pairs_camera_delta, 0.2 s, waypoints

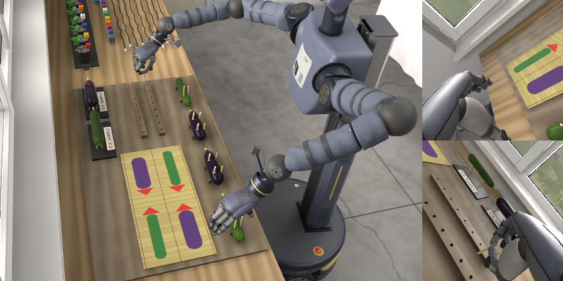R -283 -279 1966, -19 76 62, -71 33 -62, 0, tips 18 36 106, 19 53 108, 6 43 70, -10 40 62, -21 39 56. L 58 222 1325, -6 72 69, 94 -19 29, 96, tips 15 12 123, 21 -106 124, 4 -106 125, -13 -107 122, -28 -104 102. Base. Camera 2042, 6 -72 -69

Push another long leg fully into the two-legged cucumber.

R: position x=+43 y=-14 z=+14 rotation rx=+1.1 ry=-7.0 rz=-6.7 thumb thumb_x=+0 thumb_y=+1 thumb_z=-1 index index_x=+0 index_y=-1 index_z=+0 middle middle_x=+0 middle_y=+0 middle_z=+0 ring ring_x=+0 ring_y=+0 ring_z=+0 little little_x=+0 little_y=+0 little_z=+1 | L: position x=+0 y=+0 z=+0 | base forward=+0 left=+0 turn_left=+0.0
